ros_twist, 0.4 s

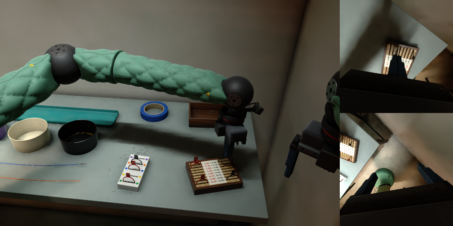R 690 -481 257, 0 0 -100, 0 -100 0, 110. L 832 -210 85, 0 0 -100, -62 -78 0, 0. Camera 206 -521 700, 62 54 -57, 65 -76 0

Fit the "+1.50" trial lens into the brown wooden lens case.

right_twist: {linear: {x: 0.000, y: 0.000, z: 0.000}, angular: {x: 0.00, y: 0.00, z: 0.00}}
right_gripper: {position: 0.110}
left_twist: {linear: {x: 0.001, y: 0.000, z: -0.018}, angular: {x: 0.00, y: 0.00, z: 0.00}}
left_gripper: {position: 0.000}
